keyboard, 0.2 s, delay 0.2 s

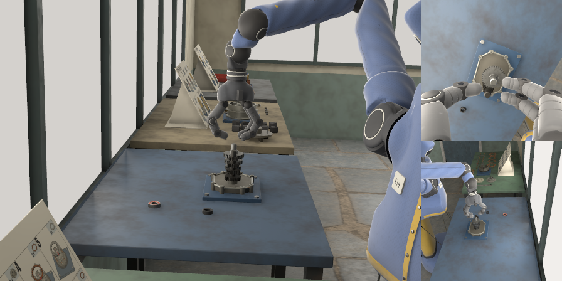R 82 408 1829, -1 100 -1, 97 1 25, 35, tips 0 -30 159, 15 28 160, -15 28 160. Base. Camera 567, 1 22 97, 100 -3 0

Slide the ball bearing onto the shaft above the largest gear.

> a32 f7 s27
